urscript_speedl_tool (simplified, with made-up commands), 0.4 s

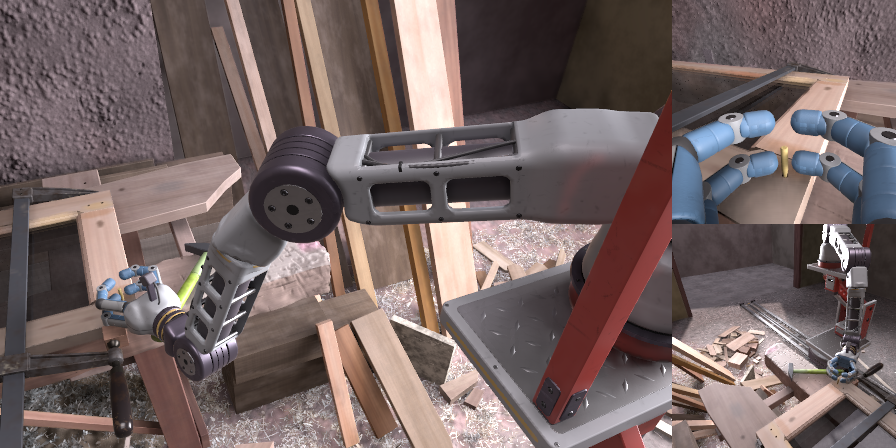R -364 751 736, -76 9 64, 64 0 77, 11, tips 18 -14 131, 18 13 131, -18 14 130, -18 -13 130. Base. Camera 819, 3 63 78, 100 -5 0

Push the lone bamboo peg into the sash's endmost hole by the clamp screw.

speedl(in_tool([0.018, 0.001, -0.002, 0.00, 0.00, 0.00]), a=5)
rq_move(232)
set_thumb([0.000, 0.000, 0.000])
set_index([0.000, 0.000, 0.000])
set_middle([0.000, 0.000, 0.000])
set_ring([0.000, 0.000, 0.000])
set_base([0.000, 0.000, 0.000])
